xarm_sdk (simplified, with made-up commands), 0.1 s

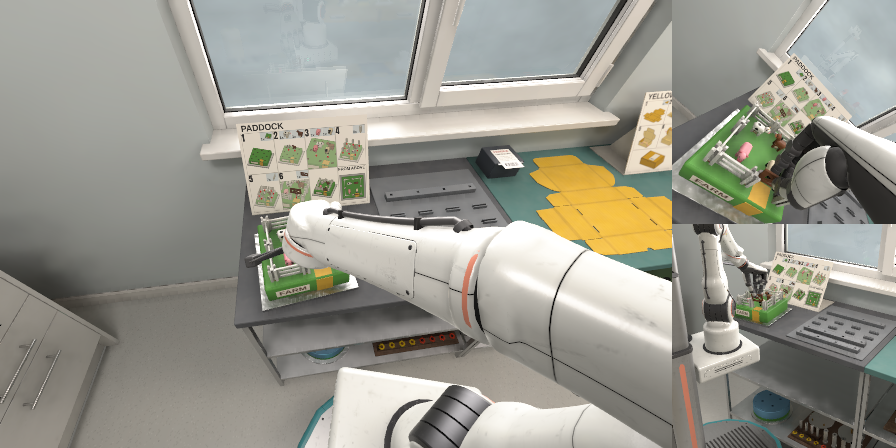R 418 276 164, 11 -10 -99, 94 34 7, 0, tips 21 53 177, 34 73 178, 9 75 178, -14 60 80, -31 60 73. Base. Camera 17 169 744, 64 9 -76, 14 -99 0
arm.set_servo_cartesian([418.5, 276.4, 164.4, 176.2, 7.5, 109.5])
arm.set_gripper_position(0)
arm.move_thumb(21.1, 52.9, 176.5)
arm.move_index(34.1, 73.0, 178.4)
arm.move_middle(9.0, 74.9, 177.9)
arm.move_ring(-14.0, 60.4, 79.9)
arm.move_little(-31.2, 59.5, 72.6)
base.move(0.0, 0.0, 0.0)

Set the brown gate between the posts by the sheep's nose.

arm.set_servo_cartesian([419.9, 272.1, 153.7, 176.4, 3.4, 109.5])
arm.move_thumb(22.3, 62.7, 173.8)
arm.move_index(32.5, 67.5, 176.4)
arm.move_middle(8.3, 70.6, 175.7)
arm.move_ring(-14.2, 60.7, 79.8)
arm.move_little(-30.5, 59.0, 72.8)
base.move(-0.1, -0.1, 0.0)
